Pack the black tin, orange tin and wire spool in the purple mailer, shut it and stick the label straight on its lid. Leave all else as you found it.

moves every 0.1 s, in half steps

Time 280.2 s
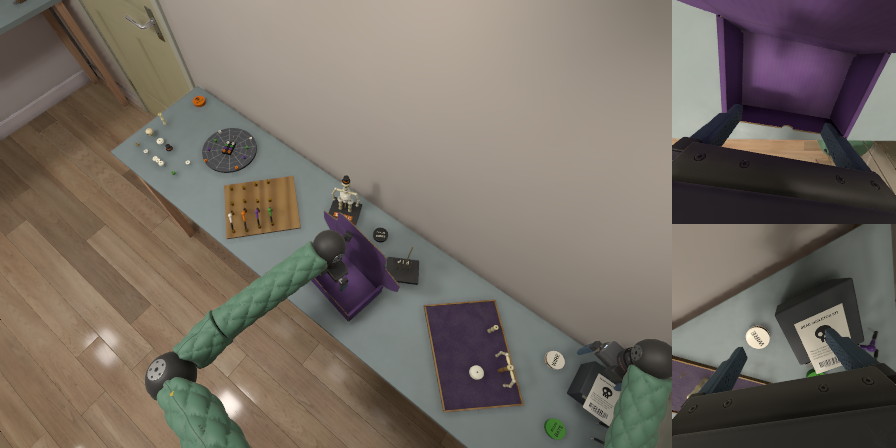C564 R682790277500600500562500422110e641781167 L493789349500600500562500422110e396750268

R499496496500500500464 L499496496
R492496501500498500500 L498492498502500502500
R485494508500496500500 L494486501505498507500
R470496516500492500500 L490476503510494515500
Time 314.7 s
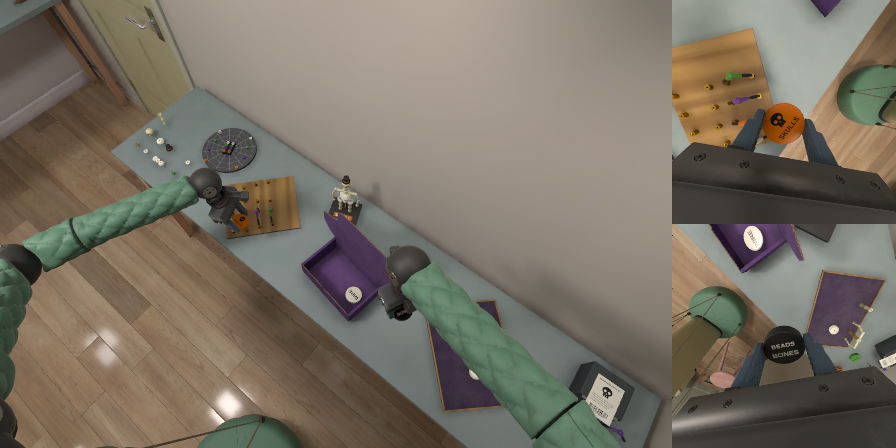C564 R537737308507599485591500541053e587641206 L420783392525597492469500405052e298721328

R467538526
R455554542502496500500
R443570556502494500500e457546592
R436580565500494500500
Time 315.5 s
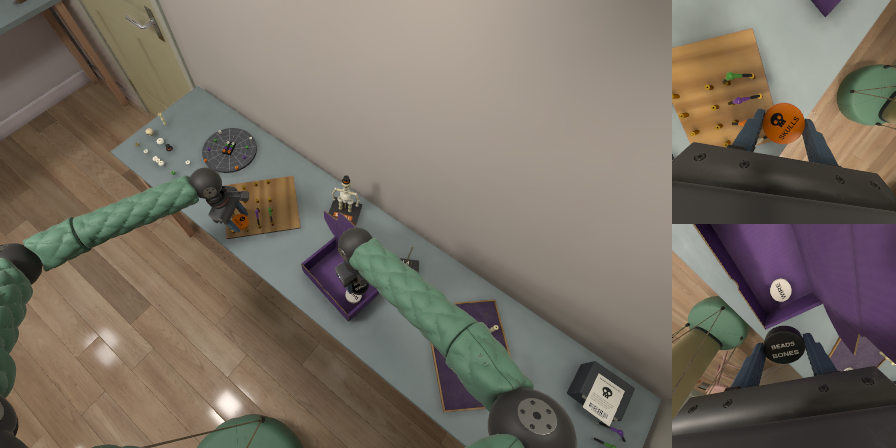C564 R514768333508599485588500547053e568662240 L420783392525597492469500405052e298721328

R444584570502492502500
R452588567502492500500
R459596558502494500500
R469604542502494500500e420582550
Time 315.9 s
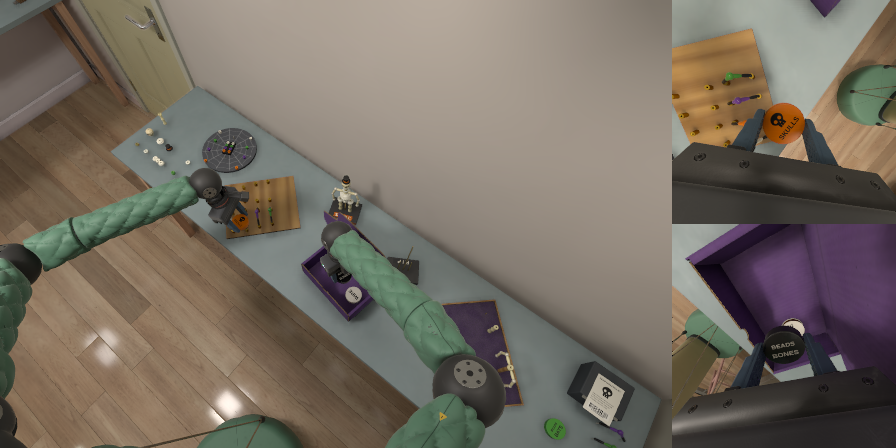C564 R502791349508599486585501552053e552677254 L420783391525597492469500405052e298721328

R485606522e430578535
R495602509e439576524
R500584500
R501562496
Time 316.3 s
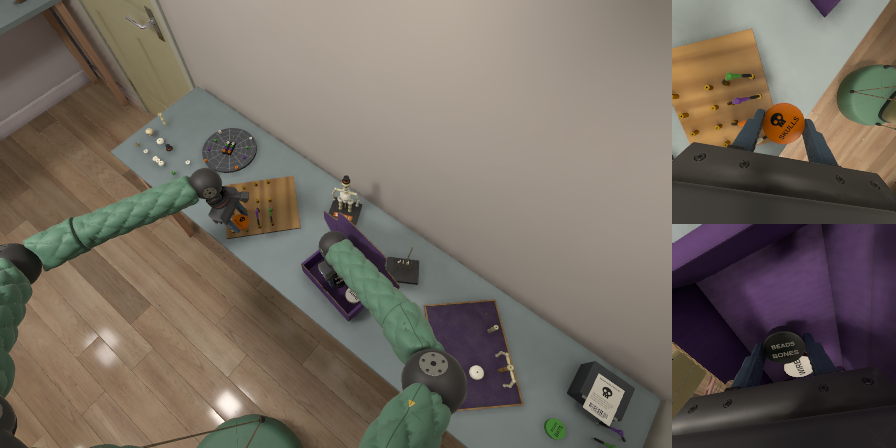C564 R501812351508599486585501553053e542691259 L420783391525597492469500405052e298721328

R502534498
R501518496
R502504498
hold
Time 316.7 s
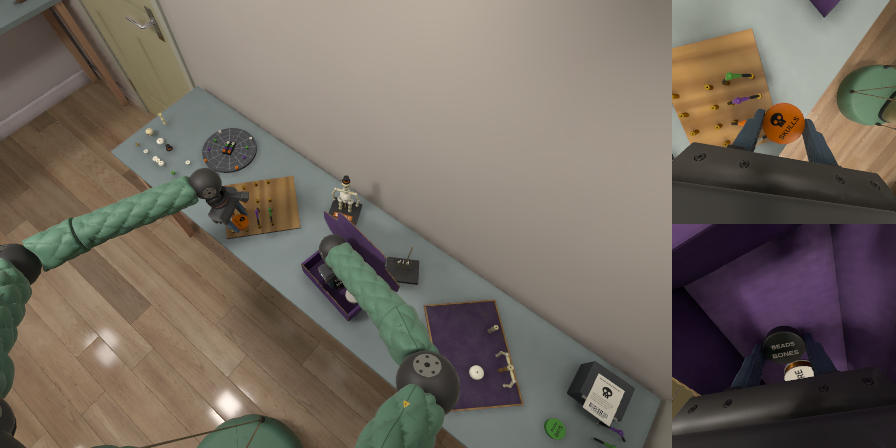C564 R501816351508599486585500553053e539695259 L420782391525597492469500405052e298721328

hold
hold
R500496498
hold
hold
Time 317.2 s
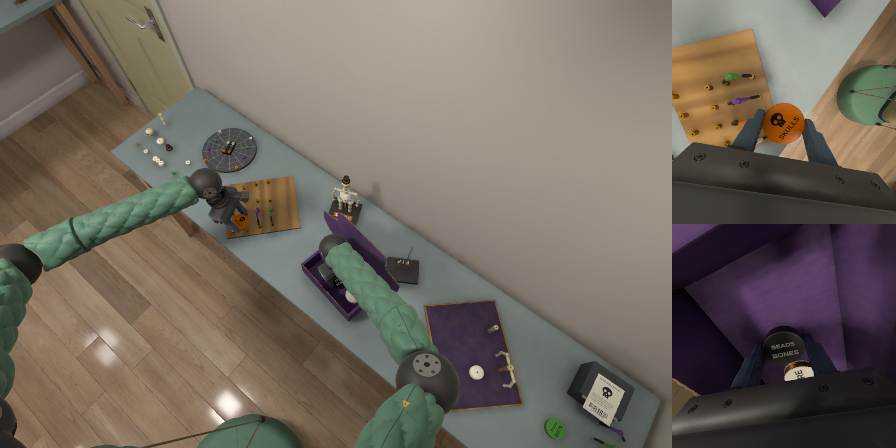C564 R501816351508599486585500553053e539695259 L420783391525597492469500405052e299721328

hold
R499496496
hold
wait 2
R502496498500500500521
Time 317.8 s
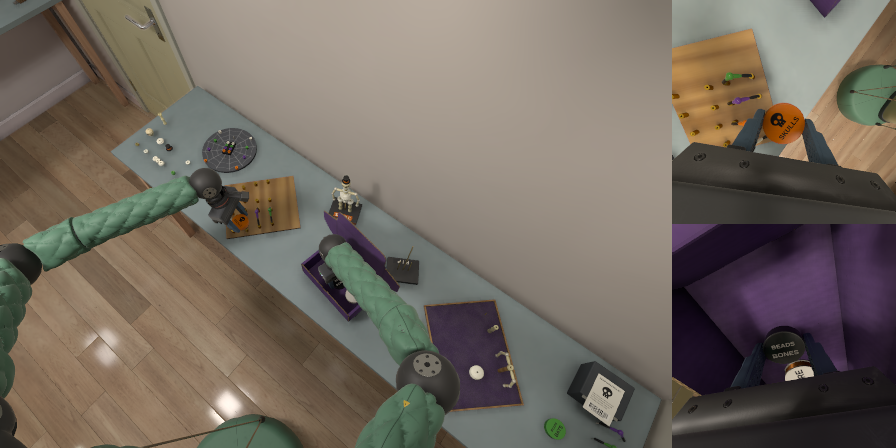C564 R501816351508599486585500553053e539695259 L420783391525597492469500405052e298721328

hold
hold
R499496496
R499494496 L501496496
